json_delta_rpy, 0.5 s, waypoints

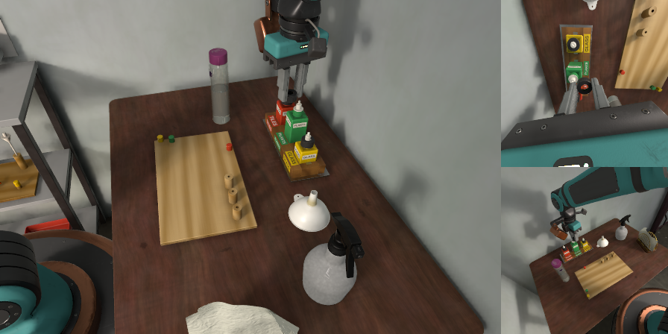R 676 0 156, 0 0 -100, -100 5 0, 26. Camera 291 -460 522, 39 60 -70, 85 -52 2

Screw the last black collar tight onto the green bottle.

{"arm": {"position": {"x": 26.6, "y": -1.5, "z": -4.1}, "rotation": {"roll": -0.1, "pitch": 0.2, "yaw": 14.7}, "grip": 0.00}}
